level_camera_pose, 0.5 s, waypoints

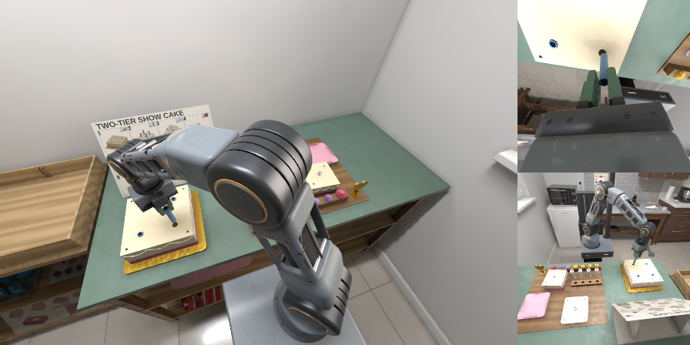R -271 493 306, 0 100 0, 77 0 64, 15. Base. Camera 682, 0 75 66, 100 0 0
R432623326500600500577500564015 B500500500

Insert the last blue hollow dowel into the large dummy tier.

R432625325499600500576501565010
